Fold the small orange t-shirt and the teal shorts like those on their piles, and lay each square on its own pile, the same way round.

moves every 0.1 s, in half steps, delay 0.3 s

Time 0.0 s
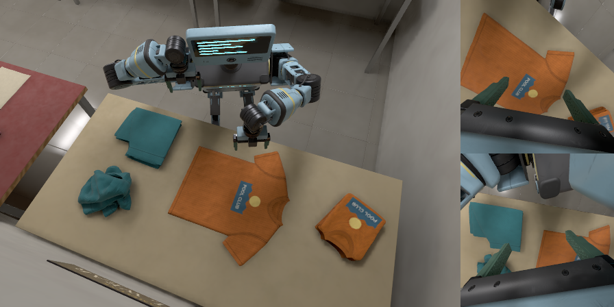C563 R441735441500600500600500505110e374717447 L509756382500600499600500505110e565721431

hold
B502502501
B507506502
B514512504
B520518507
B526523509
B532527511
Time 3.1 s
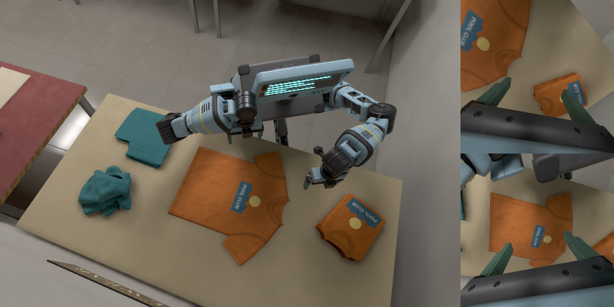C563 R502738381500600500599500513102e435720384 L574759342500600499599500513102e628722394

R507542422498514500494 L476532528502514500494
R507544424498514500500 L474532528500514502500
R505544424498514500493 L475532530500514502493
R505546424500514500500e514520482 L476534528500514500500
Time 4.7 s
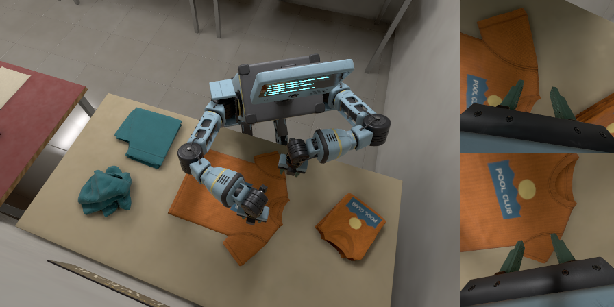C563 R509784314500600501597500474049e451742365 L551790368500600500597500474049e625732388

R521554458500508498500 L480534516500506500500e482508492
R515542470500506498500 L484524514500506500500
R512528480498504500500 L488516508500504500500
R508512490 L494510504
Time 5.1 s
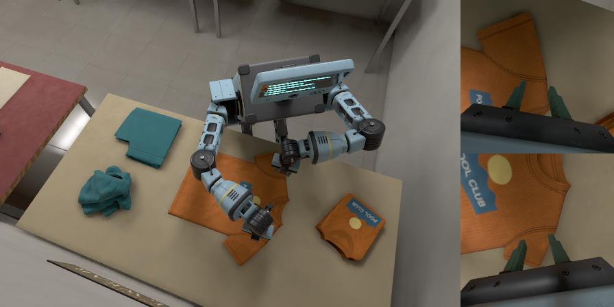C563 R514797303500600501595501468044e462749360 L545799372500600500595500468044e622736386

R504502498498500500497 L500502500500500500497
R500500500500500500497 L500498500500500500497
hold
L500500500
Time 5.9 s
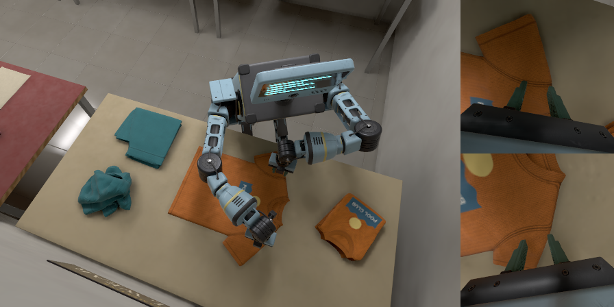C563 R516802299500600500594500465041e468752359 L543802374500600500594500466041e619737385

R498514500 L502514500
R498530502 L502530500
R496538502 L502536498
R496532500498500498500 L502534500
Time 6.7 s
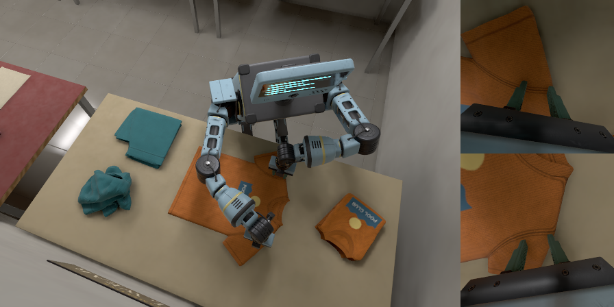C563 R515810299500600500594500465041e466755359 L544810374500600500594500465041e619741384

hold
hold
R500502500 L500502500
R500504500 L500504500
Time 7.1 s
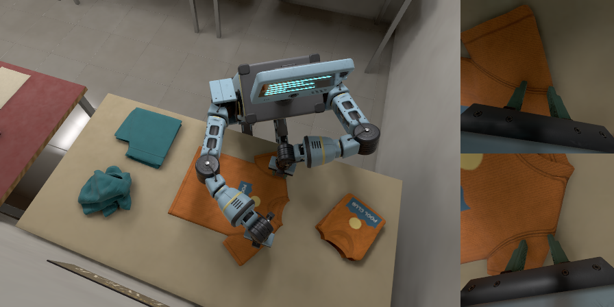C563 R515810299501600500594499465041e466756359 L544810374500600500594500466041e619741383

R500506500 L500506500
R500506500 L500506500
R500508500 L500506500
R500508500 L500506500
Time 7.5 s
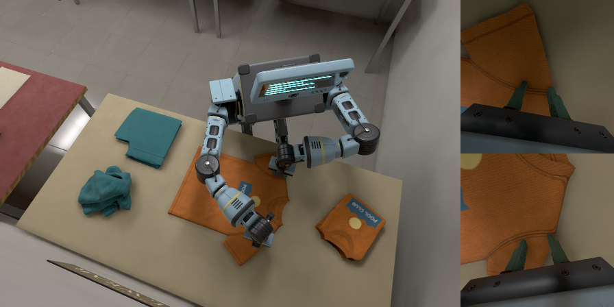C563 R515811299501600500594499465041e466756359 L544811374500600500594500466041e619742383

R500506500 L500506500
R500506500 L500504500
R500506500 L500504500
hold
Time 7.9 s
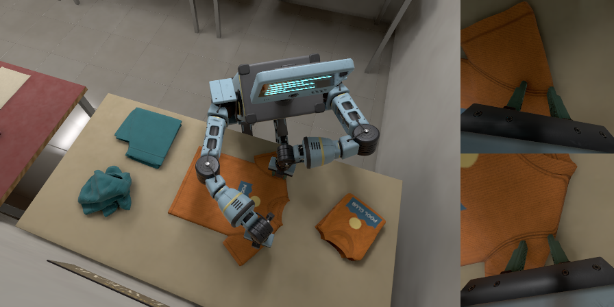C563 R515812299501600500594499465041e466757359 L544812374500600500594500466041e619742383

hold
hold
R500506500
R500506500500500500495 L500506500500500500495
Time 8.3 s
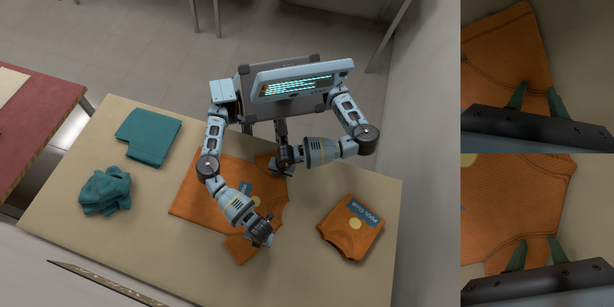C563 R515812299500600500594499465041e466757359 L544812374500600500594500466041e619743383

R500508500
hold
hold
R500508500500500500493 L502506498502500500493
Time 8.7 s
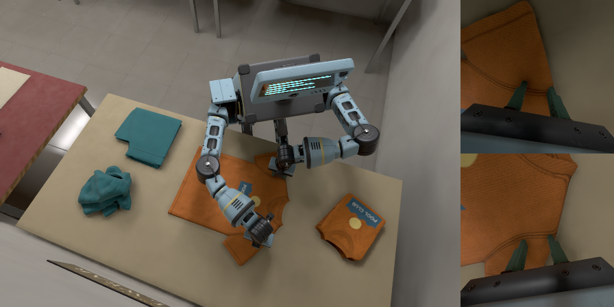C563 R515812299500600499594500465040e466757359 L544812374500600500594500466040e619743383

hold
R502508498502500500494 L502506498500500498494
hold
R502508500500500498493 L502506500500500500493
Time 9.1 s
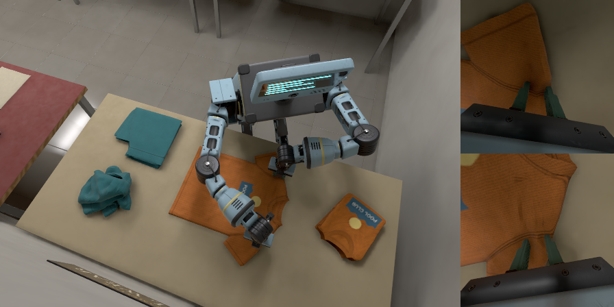C563 R515812299500600499594500465030e466757359 L543812374499600500594501465030e619743383

hold
R502508498500500500494 L502506498500500498493
hold
R502508500500500500495 L504506498500500500496
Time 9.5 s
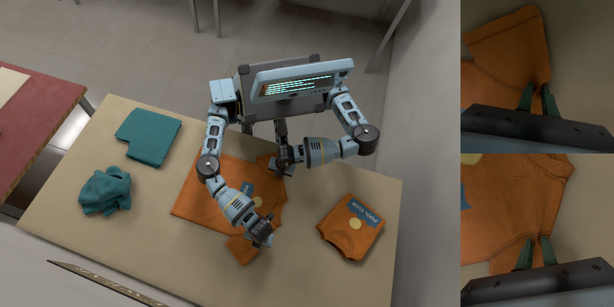C563 R515812299500600500594500465018e466757359 L543812374499600500594501465018e619743383

hold
L502506500502500498495
hold
hold
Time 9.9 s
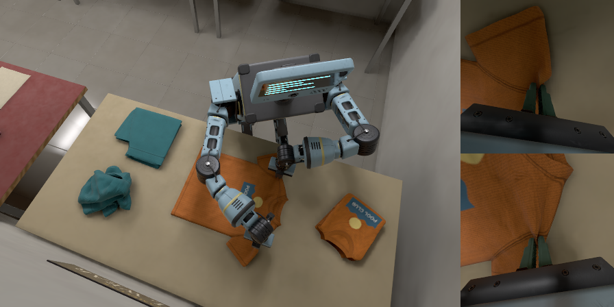C563 R515812299500600500594500465007e466757359 L543812374499600500594501465007e619743383

L502506500500500500500
hold
hold
hold
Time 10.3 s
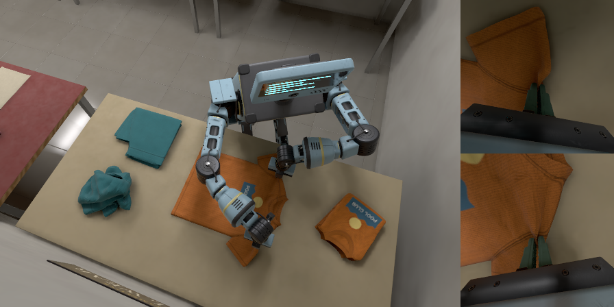C563 R515812299500600500594500465006e466757359 L543812374500600500594500465004e619743383

hold
hold
hold
hold
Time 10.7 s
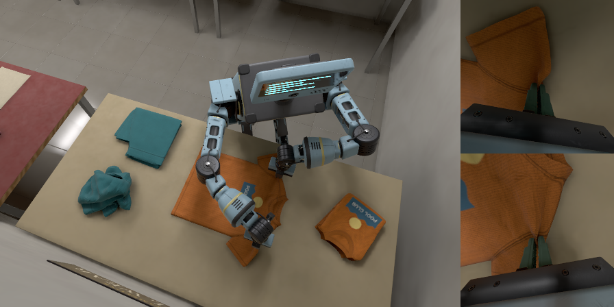C563 R515812299500600500594500465006e466757359 L543812374499600500594501465004e619743383

hold
hold
hold
hold
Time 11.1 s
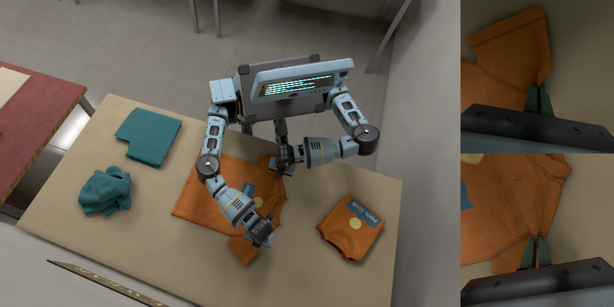C563 R515812299500600500594500465006e466757359 L543812374499600500594501465004e619743383

hold
L502508500
hold
L502506500
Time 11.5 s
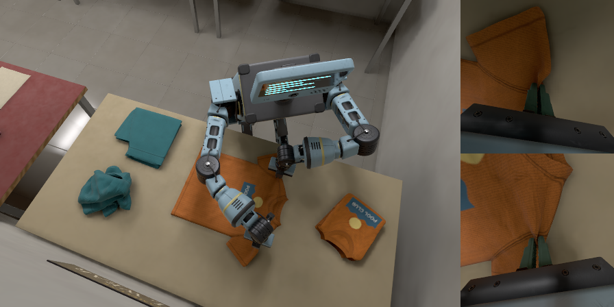C563 R515812299500600500594500465006e466757359 L543812374499600500594501465004e619743383

hold
hold
hold
hold
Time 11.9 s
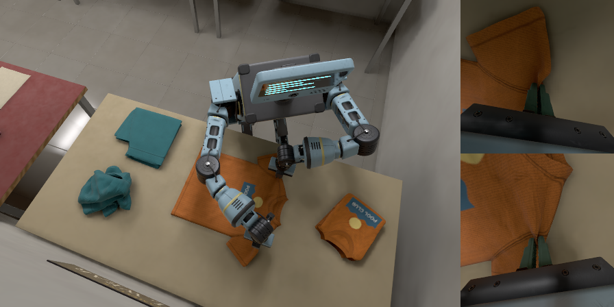C563 R515812299500600500594500465006e466757359 L543812374499600500594501465004e619743383

hold
hold
hold
hold
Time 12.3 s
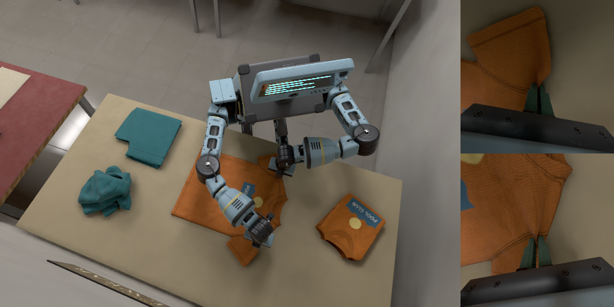C563 R515812299500600500594500465006e466757359 L543812374499600500594501465004e619743383

hold
hold
hold
hold
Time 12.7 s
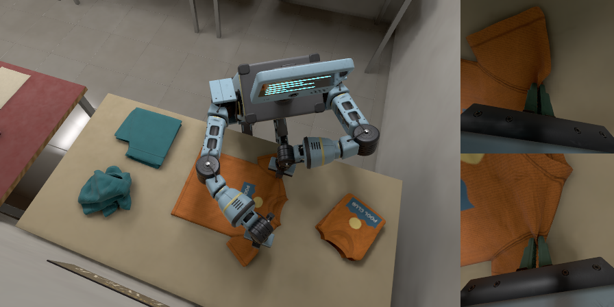C563 R515812299500600500594500465006e466757359 L543812374499600500594501465004e619743383

hold
hold
hold
hold
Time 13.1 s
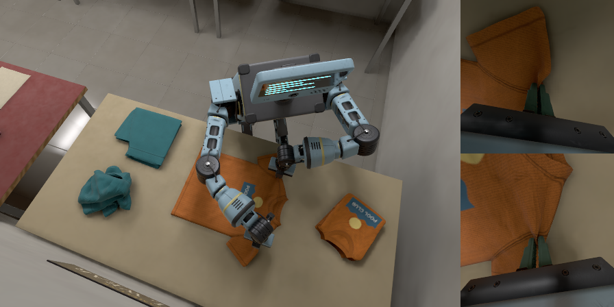C563 R515812299500600500594500465006e466757359 L543812374499600500594501465004e619743383

hold
hold
hold
hold
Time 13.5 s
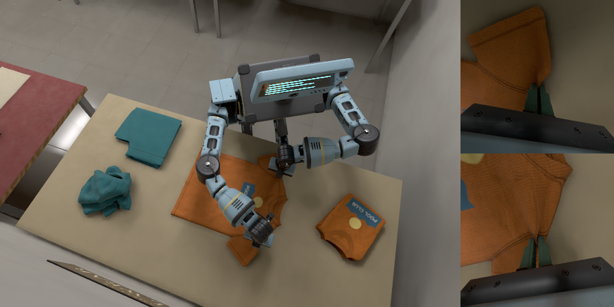C563 R515812299500600500594500465006e466757359 L543812374499600500594501465004e619743383

L502508500
hold
L502506500
hold
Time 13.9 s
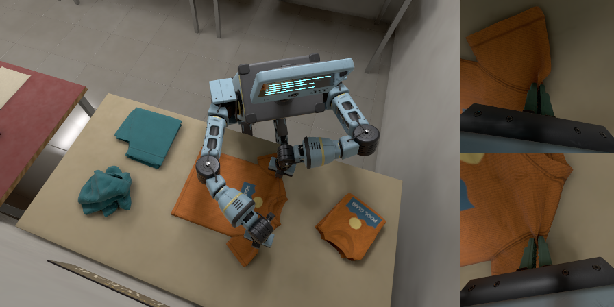C563 R515812299500600500594500465006e466757359 L543812374499600500594501465004e619743383

hold
hold
hold
hold
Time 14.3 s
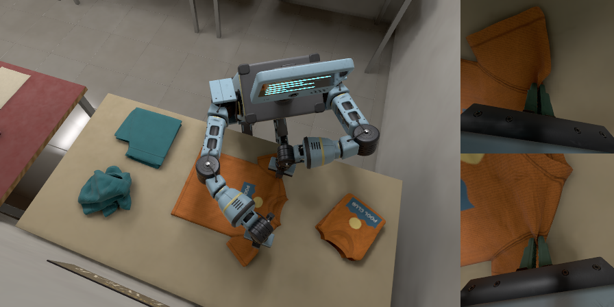C563 R515812299500600500594500465006e466757359 L543812374499600500594501465004e619743383

hold
hold
hold
hold
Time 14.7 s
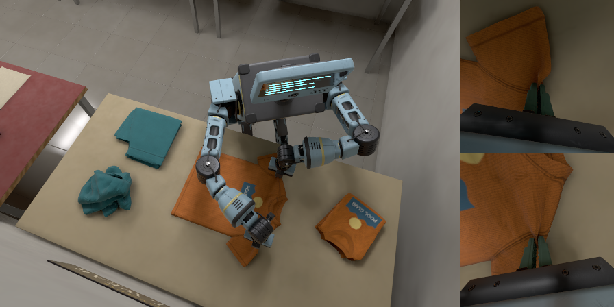C563 R515812299500600500594500465006e466757359 L543812374499600500594501465004e619743383

hold
hold
hold
hold
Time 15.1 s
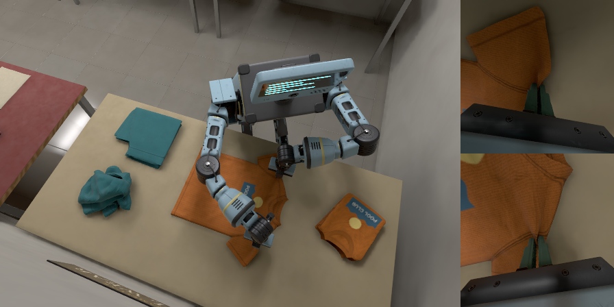C563 R515812299500600500594500465006e466757359 L543812374499600500594501465004e619743383

hold
R500492500 L502492500
R498474500 L500474502
R494448502498502498495 L496450502498504498500
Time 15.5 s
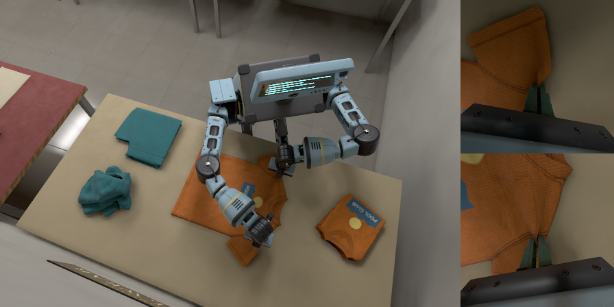C563 R515812299500600500594500465006e466757359 L543812374499600500594501465004e619743383

R488430504496506498500 L492432502496506496500
R480426504496508498500 L488428502496508496500
R478428504498508498500 L488430500498508498500e486458512
R476430506498506500500 L492430500498506500500
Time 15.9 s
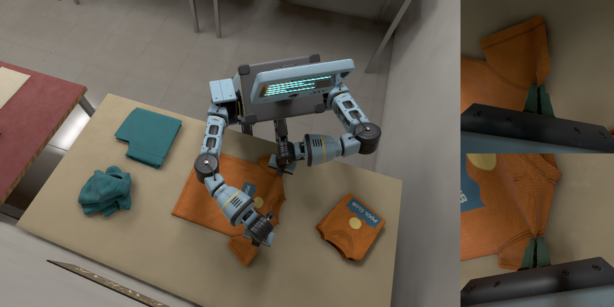C563 R514804300500600499593499464004e465754359 L543804374500600499593499464003e619740384

R474430508496506500500 L494428500496506500500
R472430508492510496500 L496430500492510496500
R470432509490512494500 L498434500490514492500
R468434511490514494500 L500434496490514492500
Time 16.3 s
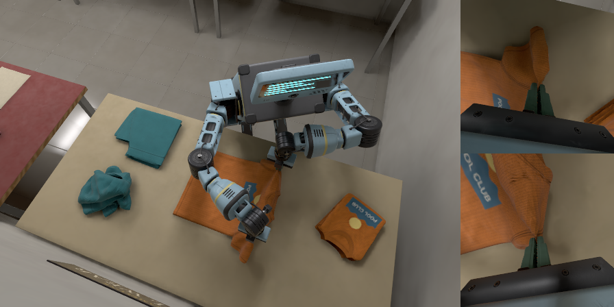C563 R509789301501600496591497459004e460747361 L541788374501600496591498459003e617731386

R468434515488516492500 L502434494488514492500
R466436517488516492500 L504436492488516492500e488458522
R464438517488514492500 L502438492488516492500
R468444515490514494500 L504444492490514492500
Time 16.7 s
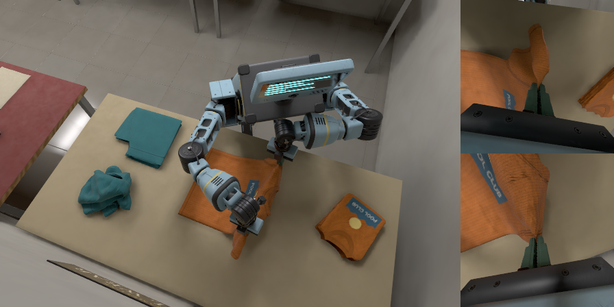C563 R502773303505599488587490451004e452741365 L540773373505599488587490451003e615724389

R472452512492512494500e470480523 L504452492490510494500
R478462510494508496500 L504464494492508496500
R484474508496506498500 L504476496496506496500
R492488504 L502488498
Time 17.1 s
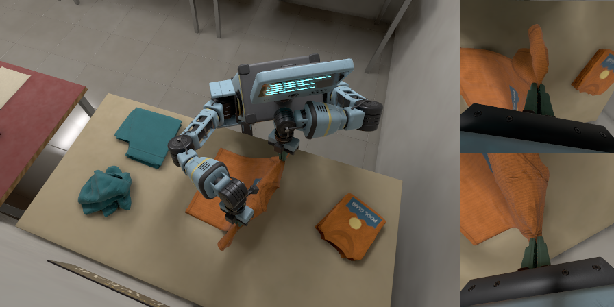C563 R495760307508597479580481443004e443736370 L541760372508597479580481443003e613716394

L500496498
R500500498498500500500
hold
hold
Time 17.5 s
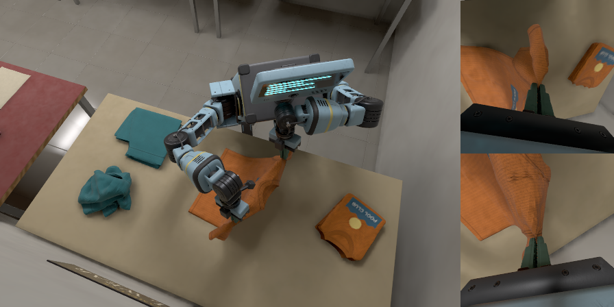C563 R492756308509597476578478441004e440734373 L542756371509597476578478441003e612713396

hold
hold
hold
hold
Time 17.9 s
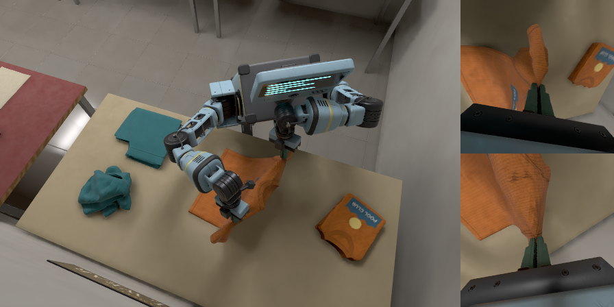C563 R492755308509597475578478441004e440734373 L541755371509597476578478441003e612713396

hold
hold
hold
hold
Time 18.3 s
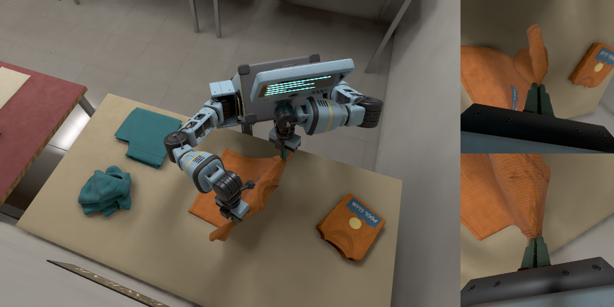C563 R492756308509597476578478441004e440734373 L541755371509597476578478441003e612713395

hold
hold
R500492502 L500492502e500504494
R498480502e502494498 L500482502e498504488
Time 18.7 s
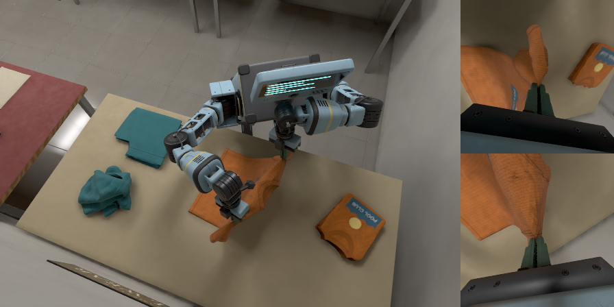C563 R492756308509597476578478441004e440734373 L542755371509597476578478441003e612713395

R500470500e504490496 L500472500498500500500e498498490
R500464500e506480498 L500464500e496490492
R500454500e508470498 L500454500e494482494
R500446500e510464500 L500446502e492476496
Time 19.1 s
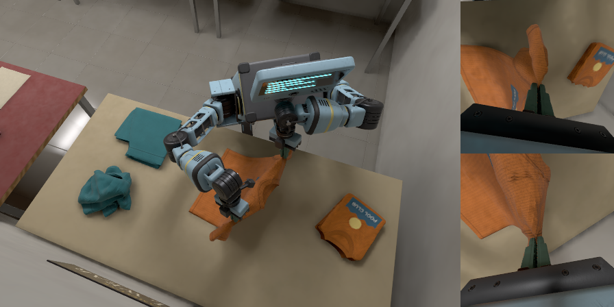C563 R492753308509596475578478441004e440733373 L541753371509597476578478441003e612714394

R500454500e506464502 L500454500e494474498
R500458500e504464502 L500458500e496472500
R500458500e504464502 L500458500e496470500
R500454500498502498500e504462502 L500454500e496468502
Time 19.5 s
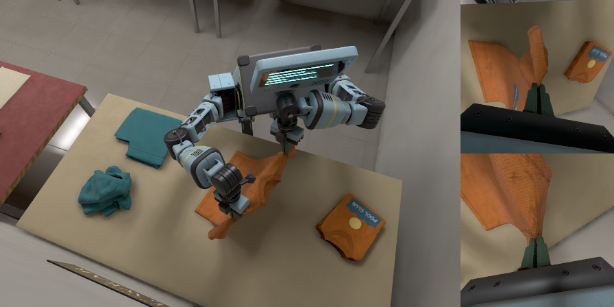C563 R492742309509597475578478441004e442727372 L541742371509596475578478441003e610710393

R500458500e504462504 L500458500e496470502
R500464500500500500500e504466502 L500466500498502498500e498472502
R500462500e506464502 L500464500e498470502
R500460500e504462504 L500460502500500500500e498468502
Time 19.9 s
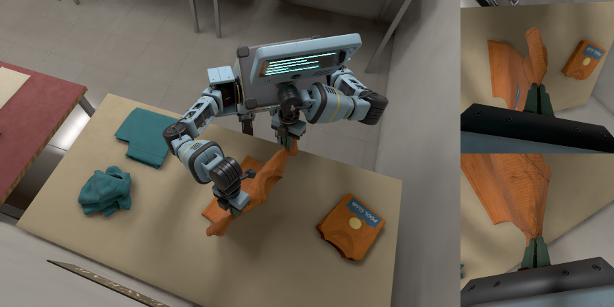C563 R492732309510596475577477441004e443718373 L541732371509596475578478441003e609703393

R500458500e504460504 L500458502e498466502
R500452500498500500500e506456506 L500452500e496464504
R500456500e504458506 L500456500e496464506
R500460502e504460506 L500460502e498466506
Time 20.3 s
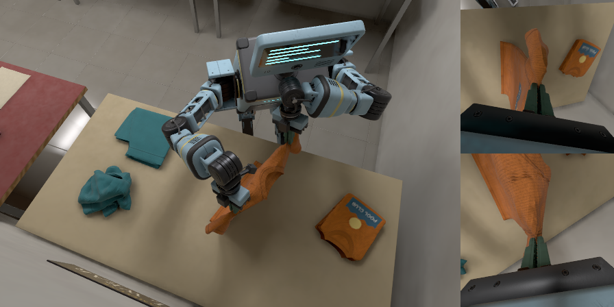C563 R492723309509596475577477441004e444710373 L541724371509596475577477441003e609697394

R500460502e504460506 L500462500e498466506
R500456500e506454508 L500458500498500500500e496464508
R500460500e506456508 L500460502e496466508
R500464500e506460510 L500462502e496468508
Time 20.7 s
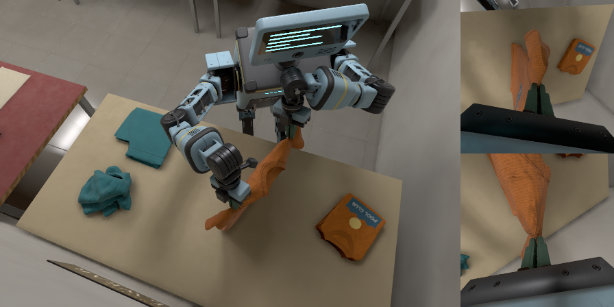C563 R492713309509596474578477441004e445701375 L541714371509596475577477441003e608689395

R500462500e508456512 L500462500e496466510
R500468498e510456512 L500466498e496470512
R500474498e510458514 L500472498502500500500e496472514
R500488496502500500500e510472510 L502484498e496486510
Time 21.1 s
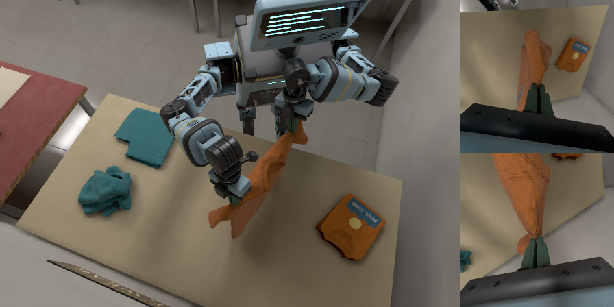C563 R492704309509596474578477441004e447691377 L541705371509596474577476441003e607681396

R500500496e510490504 L502496496502500500500e496504498
R500510496 L502506496
R500498498
hold
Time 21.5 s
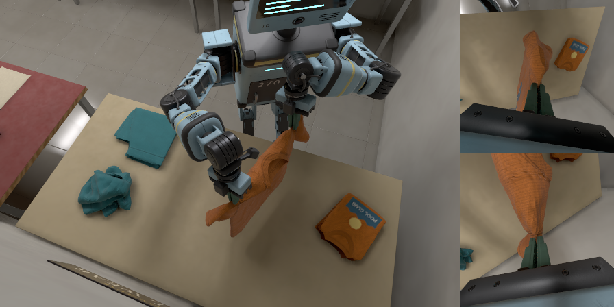C563 R492700309509596475578477441004e449682379 L541700371509596475578477441003e607675399

hold
hold
hold
hold
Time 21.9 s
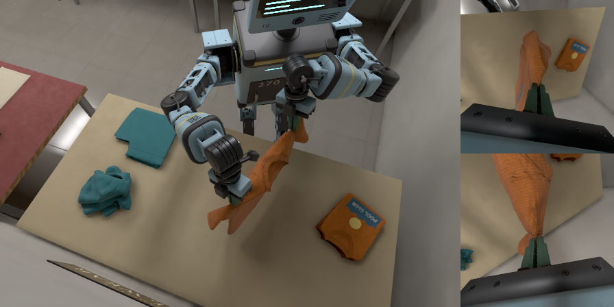C563 R492701308509596475578478441004e450683379 L542701371509597476578478441003e606677398

hold
hold
R500498500 L500498500
hold
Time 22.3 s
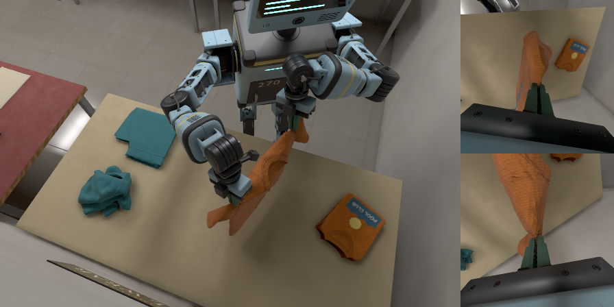C563 R492701308509596475578477441004e450683379 L542701371509597476578478441003e606677398

hold
hold
hold
hold
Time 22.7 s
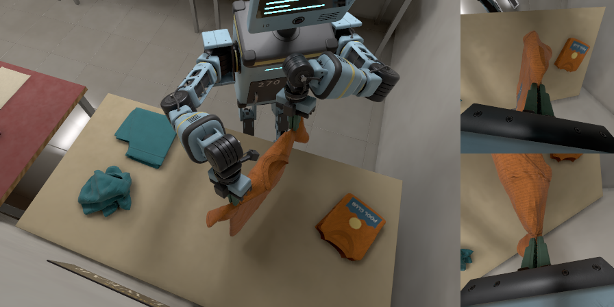C563 R492701308509596475578477441004e450683379 L542701371509597476578478441003e606677398

hold
hold
hold
hold
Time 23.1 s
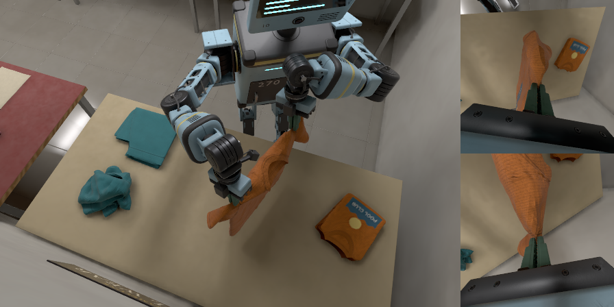C563 R492701308509596475578477441004e450683379 L542701371509597475578478441003e606677398

hold
hold
B499498500
B496493500
